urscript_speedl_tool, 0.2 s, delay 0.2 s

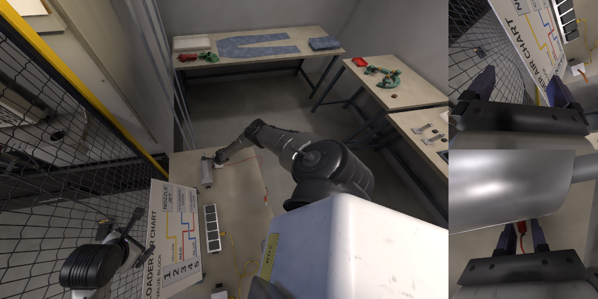R -66 970 430, -31 94 11, -16 -16 97, 29. L -279 558 -22, -4 98 18, 85 13 -51, 94. Base. Camera 1024, 0 87 49, 100 0 0

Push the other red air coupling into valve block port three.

speedl(in_tool([-0.034, 0.013, -0.090, 0.03, -0.01, -0.07]), a=5) # right
rq_move(177) # right
speedl(in_tool([0.000, 0.000, 0.000, 0.00, 0.00, 0.00]), a=5) # left
rq_move(0) # left
set_base([0.000, 0.000, 0.00])
